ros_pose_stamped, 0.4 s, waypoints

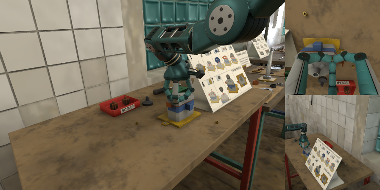R 539 -85 88, 0 0 -100, 37 93 0, 6, tips 0 -11 135, 10 6 135, -10 5 135. Base. Camera 100 351 346, 79 -51 -34, -56 -82 -8
pose: {position: {x: 0.5385, y: -0.0850, z: 0.0875}, orientation: {x: 0.186, y: 0.983, z: 0.002, w: 0.000}}
gripper: {position: 0.0057}
thumb: {thumb_x: 0.0000, thumb_y: -0.0112, thumb_z: 0.1354}
index: {index_x: 0.0098, index_y: 0.0056, index_z: 0.1350}
middle: {middle_x: -0.0095, middle_y: 0.0055, middle_z: 0.1351}
base: {forward: 0.0000, left: 0.0000, turn_left: 0.000}

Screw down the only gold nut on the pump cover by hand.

pose: {position: {x: 0.5386, y: -0.0852, z: 0.0880}, orientation: {x: 0.409, y: 0.913, z: 0.000, w: 0.000}}
gripper: {position: 0.0051}
thumb: {thumb_x: 0.0000, thumb_y: -0.0122, thumb_z: 0.1354}
index: {index_x: 0.0097, index_y: 0.0061, index_z: 0.1352}
middle: {middle_x: -0.0096, middle_y: 0.0055, middle_z: 0.1353}
base: {forward: 0.0001, left: 0.0000, turn_left: 0.000}
